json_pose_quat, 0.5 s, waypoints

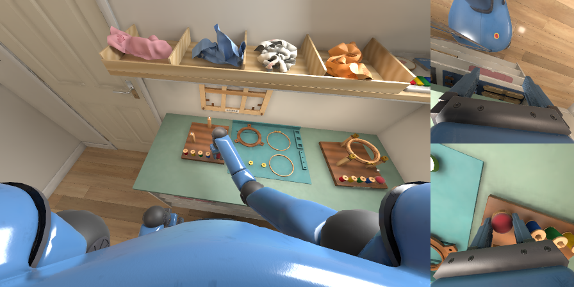R 533 -22 865, 0 0 -100, -36 93 0, 44. L 161 212 877, 0 0 -100, 0 100 0, 94. Base. Camera 100 0 1665, 55 0 -84, 0 -100 0
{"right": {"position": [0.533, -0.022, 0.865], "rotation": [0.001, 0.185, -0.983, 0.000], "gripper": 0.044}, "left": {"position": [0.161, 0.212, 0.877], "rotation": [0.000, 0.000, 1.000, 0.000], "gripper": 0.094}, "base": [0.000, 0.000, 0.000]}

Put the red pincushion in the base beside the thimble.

{"right": {"rotation": [0.001, 0.185, -0.983, -0.001], "gripper": 0.057}}
